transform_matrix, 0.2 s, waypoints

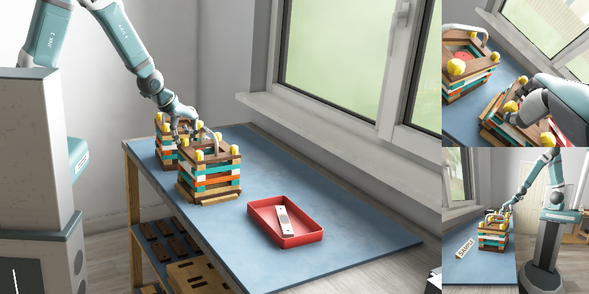R 314 -349 175, 5 1 -100, 50 -87 2, 15, tips 15 26 124, 16 67 125, 6 43 71. Base. Camera -1036 -507 714, 92 3 -38, 4 -100 3
matrix: 0.866 0.497 0.053 0.314 0.497 -0.868 0.012 -0.349 0.052 0.016 -0.999 0.175; gripper: 0.015; thumb: 0.015 0.026 0.124; index: 0.016 0.067 0.125; middle: 0.006 0.043 0.071
base: 0.000 0.000 0.000

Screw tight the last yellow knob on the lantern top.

matrix: 0.576 0.806 -0.133 0.315 0.780 -0.591 -0.206 -0.346 -0.245 0.015 -0.969 0.175; gripper: 0.011; thumb: 0.015 0.030 0.123; index: 0.015 0.066 0.125; middle: 0.006 0.043 0.075
